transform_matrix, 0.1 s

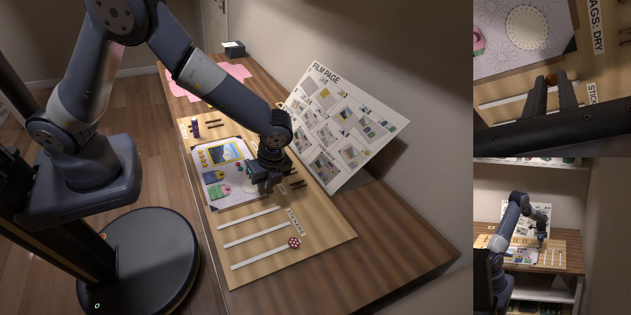R 522 -229 74, 0 0 -100, 100 1 0, 16. Base. Camera 307 -550 594, 25 65 -72, 94 -35 1
matrix: -0.006 1.000 0.001 0.522 1.000 0.006 -0.005 -0.229 -0.005 0.001 -1.000 0.074; gripper: 0.016
base: 0.000 0.000 0.000

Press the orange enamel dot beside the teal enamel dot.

matrix: -0.007 1.000 0.000 0.511 1.000 0.007 0.001 -0.165 0.001 0.000 -1.000 0.073; gripper: 0.013
